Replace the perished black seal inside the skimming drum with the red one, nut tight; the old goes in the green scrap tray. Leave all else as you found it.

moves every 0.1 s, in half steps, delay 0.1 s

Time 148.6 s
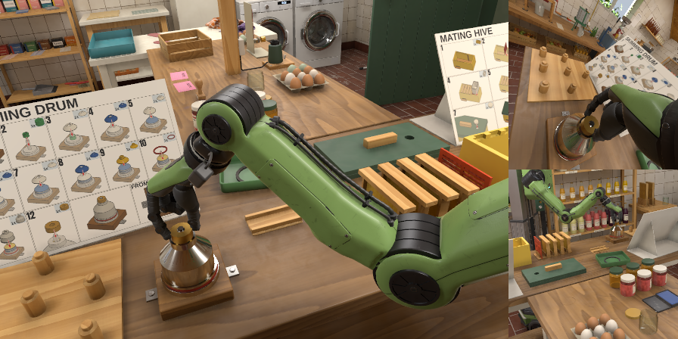C532 R462589364500600500408500540006t499533624i530564626m506543572r490541563e541580333

hold
Rt506509499i496490497
Rt500501500i501498499
Rt496497500i504503500
Rt499495500i501505500
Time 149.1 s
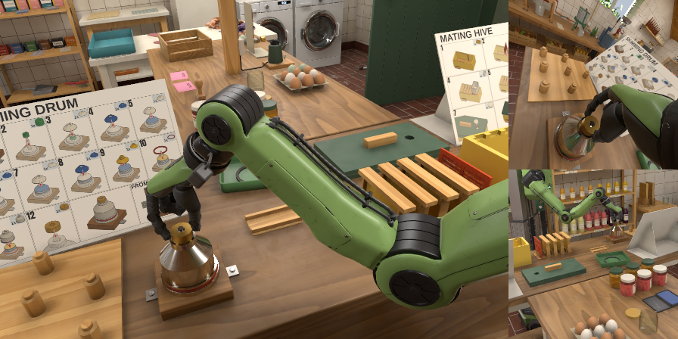C532 R462589364500600500408500540009t498531624i532566625m506543572r490541563e541580333

Rt506493500i495507500
Rt513492500i488507500
Rt515494500i485505500
Rt498501500i501499500
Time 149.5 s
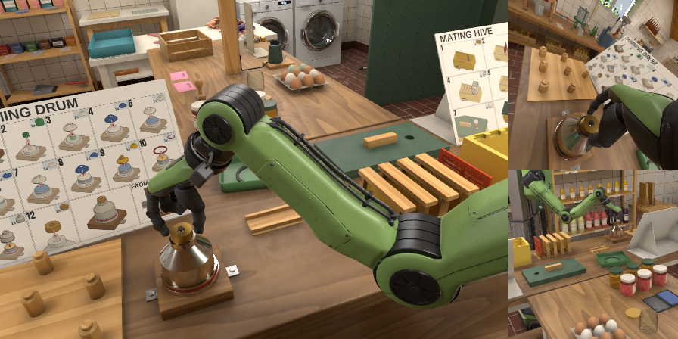C532 R462589364500600500408500540022t509522624i521574626m506543572r490541563e541580333

Rt501499500i498500500m500500502r500500501
Rt505497500i496500500m500500503r500500503
hold
Rt505492500i496506500
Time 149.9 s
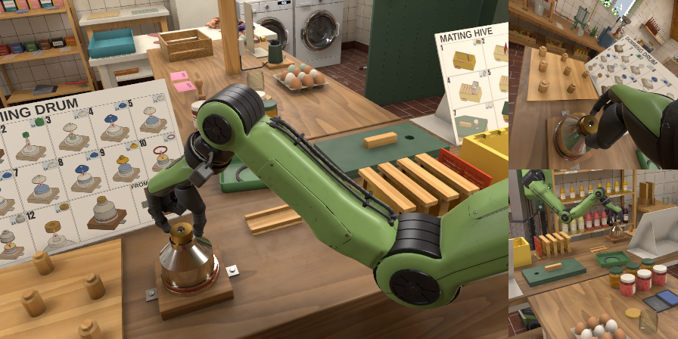C532 R462589364500600500408500540024t513520624i517574626m506543574r490541566e541580333

hold
hold
Rt500498500
hold
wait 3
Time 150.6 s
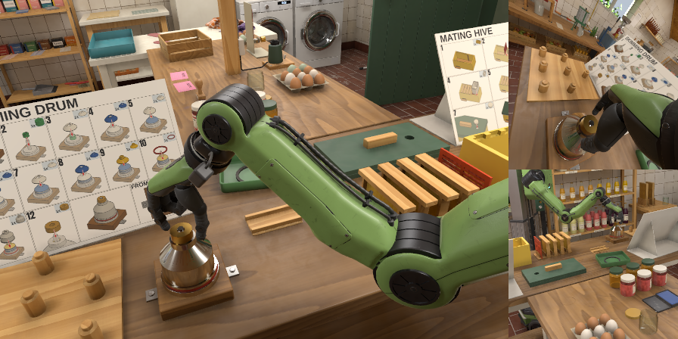C532 R462589364500600500408500540033t515513625i515580626m506543575r490541566e541580333

R502472499t500492500i500508500
R505446502503498501500t500484500i500516500
R517430506513490502500t500481500i500519500
R534438511522482502500
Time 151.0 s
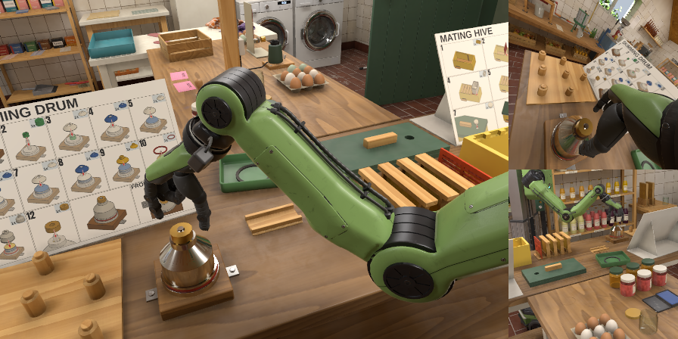C532 R464578365499600506407497536061t515495625i515598626m506543575r490541566e539578335

R543450515528480505500
R546462516531480506500
R548468516532482505500
R548468516533484506500
